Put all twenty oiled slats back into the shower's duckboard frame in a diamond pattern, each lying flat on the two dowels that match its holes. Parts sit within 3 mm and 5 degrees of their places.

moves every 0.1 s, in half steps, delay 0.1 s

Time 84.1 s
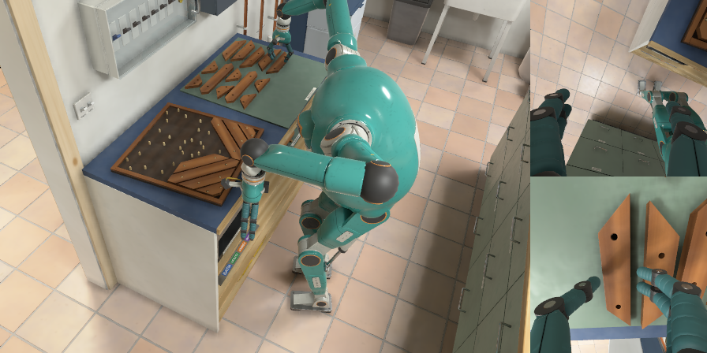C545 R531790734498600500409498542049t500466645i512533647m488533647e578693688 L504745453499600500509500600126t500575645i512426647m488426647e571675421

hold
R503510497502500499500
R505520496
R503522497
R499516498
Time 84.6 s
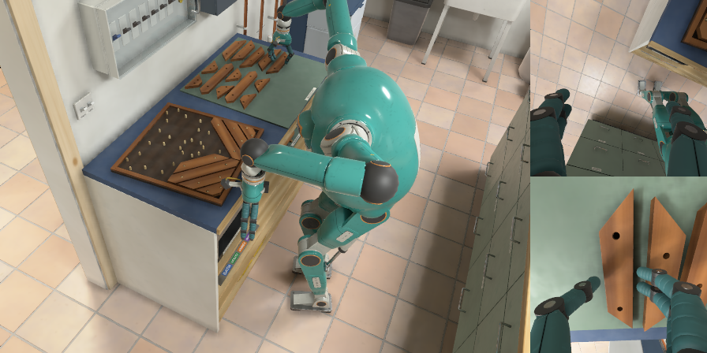C545 R532792734499600501409498542049t500466645i512533647m488533647e577694688 L504745453499600500509500600126t500575645i512426647m488426647e571675421

R502512499
R503510501
R502506499
hold
hold
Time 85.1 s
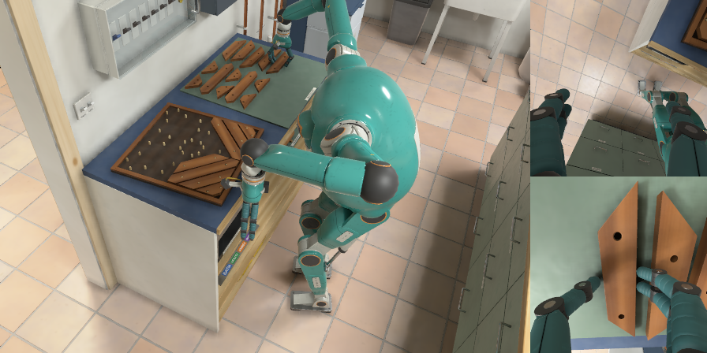C545 R532795734499600501409498542049t500466645i512533647m488533647e577695689 L504745453499600500509500600126t500575645i512426647m488426647e571675421

hold
Rt500505500i500495500m500495500
hold
Rt500505500i500495500m500495500
Rt500505500i500495500m500495500
Rt500503499i500497499m500497499
Rt500511497i500492498m500492498
Rt500518494i500487496m500486496
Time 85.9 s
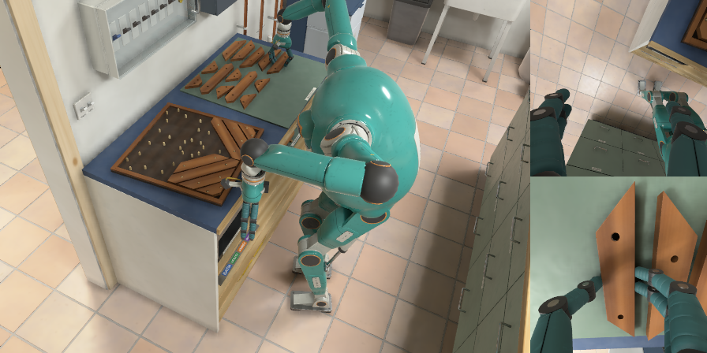C545 R532795734499600501409498542041t500470646i512528647m488528647e577695689 L504745453499600500509500600126t500575645i512426647m488426647e571675421

Rt500520493i500485496m500485496
R499486498t500520494i500485496m500484496
R497462497
R483446477501502502500
R460448444501508502500
